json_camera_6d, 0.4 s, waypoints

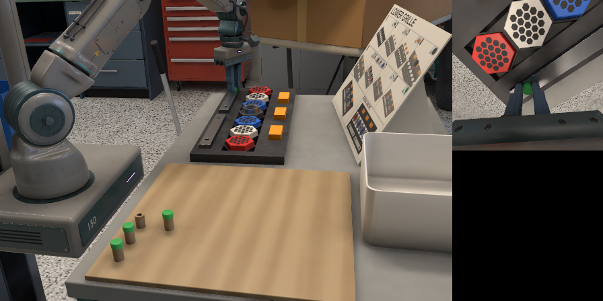R 23 -188 1414, 4 91 41, -67 33 -66, 16. Camera 1276, -5 -91 -41
{"arm": {"position": [0.023, -0.188, 1.414], "rotation": [0.738, 0.247, -0.628, -0.673, 0.330, -0.661], "gripper": 0.016}}

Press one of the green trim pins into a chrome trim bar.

{"arm": {"position": [0.023, -0.190, 1.413], "rotation": [0.738, 0.247, -0.627, -0.673, 0.326, -0.664], "gripper": 0.000}}
